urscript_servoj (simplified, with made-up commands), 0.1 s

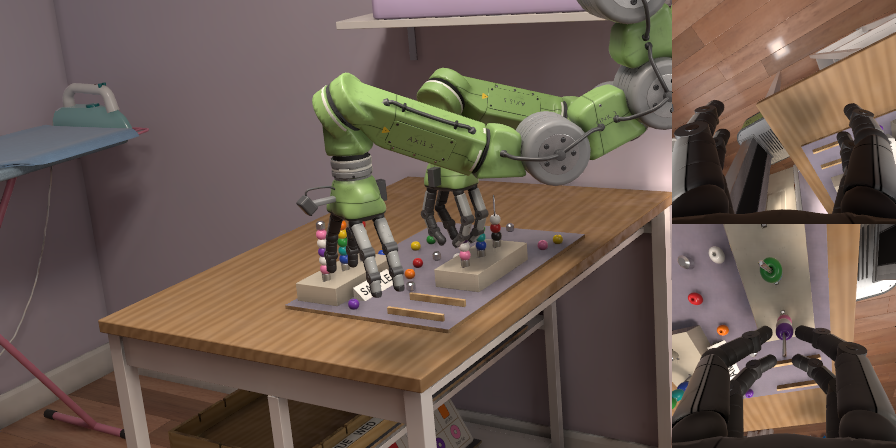R joints -37 -2 51 60 127 139 -2, 436 75 102, 0 0 -100, -97 25 0, 24, tips 19 -20 147, 18 20 146, -18 17 145, -18 -17 145. L joints 36 -16 71 60 114 155 -134, 409 435 157, 0 -1 -100, 84 -54 0, 126, tips 18 74 147, 18 -74 147, -18 -74 147, -18 74 147. Torso joints 694. Base. Camera -432 1773 676, 53 -80 -27, -85 -52 -11
right: servoj([-0.6514, -0.0364, 0.8959, 1.0409, 2.2112, 2.4324, -0.0301])
right: rq_move(207)
right: set_thumb([0.019, -0.020, 0.147])
right: set_index([0.018, 0.020, 0.146])
right: set_middle([-0.018, 0.017, 0.145])
right: set_ring([-0.018, -0.017, 0.145])
left: servoj([0.6278, -0.2765, 1.2452, 1.0400, 1.9949, 2.6998, -2.3462])
left: rq_move(0)
left: set_thumb([0.018, 0.074, 0.147])
left: set_index([0.018, -0.074, 0.147])
left: set_middle([-0.018, -0.074, 0.147])
left: set_ring([-0.018, 0.074, 0.147])
set_torso([0.694])
set_base([0.000, 0.000, 0.0000])

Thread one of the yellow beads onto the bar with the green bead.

right: set_index([0.018, 0.021, 0.146])
right: set_middle([-0.018, 0.019, 0.146])
right: set_ring([-0.018, -0.019, 0.146])
set_base([0.000, 0.000, -0.0001])
